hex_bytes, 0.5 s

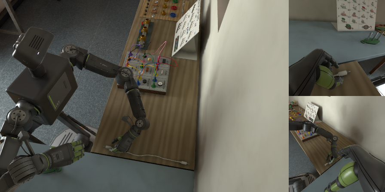R -292 869 366, -16 87 47, 94 -1 34, 96, tips 15 -12 123, 21 106 124, 4 106 125, -13 107 122, -28 104 102. L -152 1211 529, -69 71 15, 22 0 98, 14, tips 15 -27 124, 15 -67 125, 6 -43 74, -10 -41 66, -21 -39 59. Base. Camera 1247, 2 81 59, 100 -2 0

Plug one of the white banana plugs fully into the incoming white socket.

8058008018008008000008008008008008008008008008008008008008008008007F17D39558338007A7DC3800800800800800800800800800800800800800800800800800800
